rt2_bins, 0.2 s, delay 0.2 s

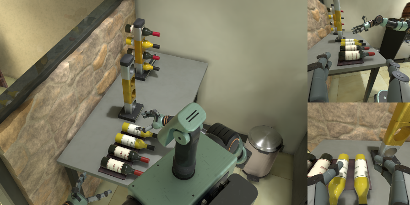R 572 -292 138, 84 34 -42, 42 -90 9, 74, tips 0 -46 145, 12 45 146, -12 45 146. L 442 107 134, 19 -96 -19, -98 -20 1, 126, tips 0 75 145, 12 -74 147, -12 -74 147. Base. Camera -246 413 1327, 51 -50 -70, -70 -72 0

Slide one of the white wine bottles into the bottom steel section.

0 117 119 104 128 126 128 139 128 130 128 128 127 128 128 127 128 128 128 128 128 128 128 0 128 128 128 128 128 128 128 128 128 128 128 128
